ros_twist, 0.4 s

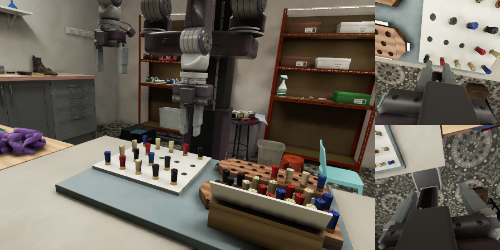R 318 -201 249, 0 0 -100, 0 -100 0, 94. L 392 141 108, 1 1 -100, 1 -100 -1, 25. Base. Camera 915 362 270, -88 -39 -25, -42 91 6

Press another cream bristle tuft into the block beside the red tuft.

right_twist: {linear: {x: 0.000, y: -0.002, z: 0.000}, angular: {x: 0.00, y: 0.00, z: 0.00}}
right_gripper: {position: 0.094}
left_twist: {linear: {x: -0.021, y: -0.125, z: -0.073}, angular: {x: 0.00, y: 0.00, z: 0.00}}
left_gripper: {position: 0.025}
cmd_vel: {linear: {x: 0.000, y: 0.000}, angular: {z: 0.000}}
